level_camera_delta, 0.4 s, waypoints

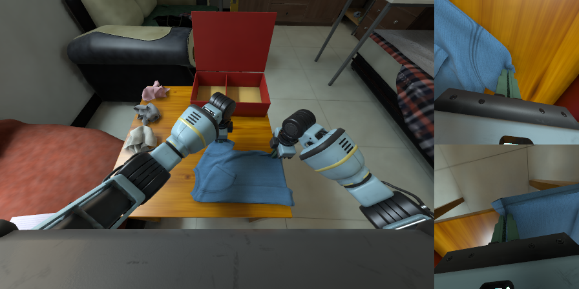R 245 550 292, -1 100 2, -1 2 -100, 6. L 16 544 364, 0 100 3, 1 -3 100, 2. Base. Head 0 58. Camera 1105, 0 85 53, 100 0 0

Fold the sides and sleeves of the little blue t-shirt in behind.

R500490497509500500495 L499466492507500500499 B500500500
